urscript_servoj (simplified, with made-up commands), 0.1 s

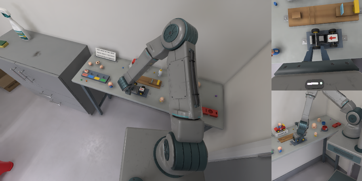R joints -2 55 41 123 75 -49 139, 473 219 47, 40 -11 -91, -26 -97 0, 27. Torso joints 591. Base. Camera -7 156 789, 54 4 -84, 8 -100 0
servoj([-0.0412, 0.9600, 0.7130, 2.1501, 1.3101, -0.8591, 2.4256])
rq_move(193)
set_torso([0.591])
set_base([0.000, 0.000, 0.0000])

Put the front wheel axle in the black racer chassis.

servoj([-0.0384, 0.9766, 0.7044, 2.1411, 1.2956, -0.8514, 2.4275])
rq_move(255)
